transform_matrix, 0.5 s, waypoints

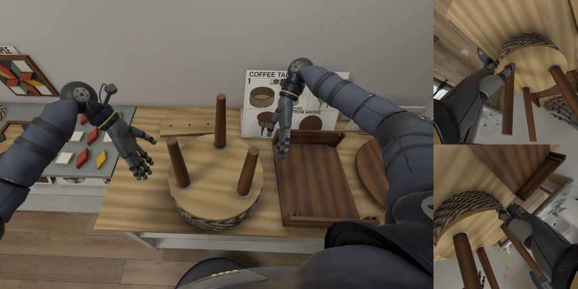R 478 -276 1054, -7 92 -39, -70 -33 -64, 49, tips 68 88 87, 34 146 93, 6 157 98, -23 147 95, -49 124 81. L 477 32 1107, -39 -89 -25, 16 -33 93, 48, tips 69 -88 86, 34 -145 95, 6 -157 98, -23 -148 93, -49 -124 82. Base. Head -17 55. Camera 119 -21 1584, 55 -17 -82, -30 -96 0
right matrix: 0.715 -0.696 -0.071 0.478 -0.225 -0.325 0.918 -0.276 -0.662 -0.640 -0.389 1.054; gripper: 0.049; thumb: 0.068 0.088 0.087; index: 0.034 0.146 0.093; middle: 0.006 0.157 0.098; ring: -0.023 0.147 0.095; little: -0.049 0.124 0.081
left matrix: 0.907 0.157 -0.392 0.477 -0.326 -0.331 -0.886 0.032 -0.269 0.930 -0.249 1.107; gripper: 0.048; thumb: 0.069 -0.088 0.086; index: 0.034 -0.145 0.095; middle: 0.006 -0.157 0.098; ring: -0.023 -0.148 0.093; little: -0.049 -0.124 0.082
base: 0.000 0.000 0.000
head: -0.300 0.961

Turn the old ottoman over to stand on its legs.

right matrix: 0.715 -0.696 -0.071 0.478 -0.225 -0.325 0.918 -0.276 -0.662 -0.641 -0.389 1.053; thumb: 0.069 0.088 0.086; middle: 0.006 0.156 0.099; ring: -0.023 0.148 0.093; little: -0.049 0.123 0.082
left matrix: 0.773 0.624 -0.112 0.479 0.141 -0.341 -0.929 0.037 -0.618 0.703 -0.352 1.063; index: 0.034 -0.146 0.094; little: -0.050 -0.123 0.082
